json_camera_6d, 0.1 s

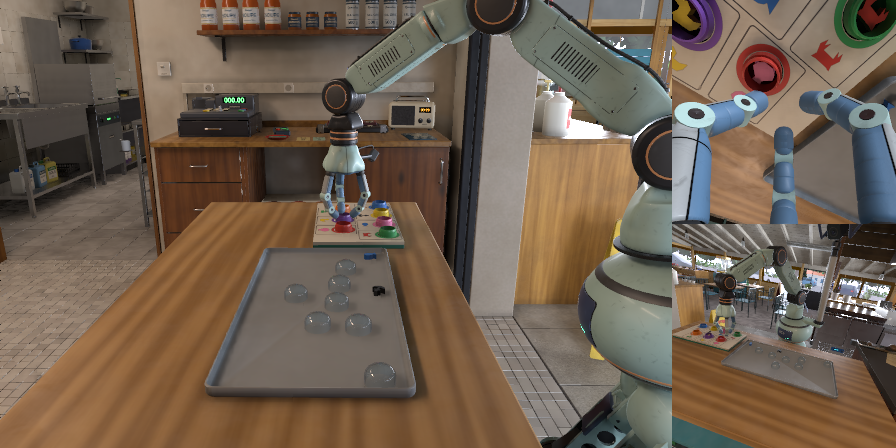R 17 -31 1164, 0 95 30, 16 29 -94, 31, tips 0 -24 147, 20 12 147, -20 11 146. Base. Camera 389, -1 -96 -30
{"arm": {"position": [0.017, -0.031, 1.164], "rotation": [0.986, -0.048, 0.157, 0.164, 0.293, -0.942], "gripper": 0.031, "thumb": [0.000, -0.024, 0.147], "index": [0.020, 0.012, 0.147], "middle": [-0.020, 0.011, 0.146]}, "base": [0.000, 0.000, 0.000]}

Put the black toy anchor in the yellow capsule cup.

{"arm": {"position": [0.023, -0.026, 1.122], "rotation": [0.994, 0.034, -0.108, -0.113, 0.296, -0.948], "gripper": 0.029, "thumb": [0.000, -0.023, 0.147], "index": [0.020, 0.011, 0.146], "middle": [-0.020, 0.011, 0.146]}, "base": [0.000, 0.000, 0.000]}
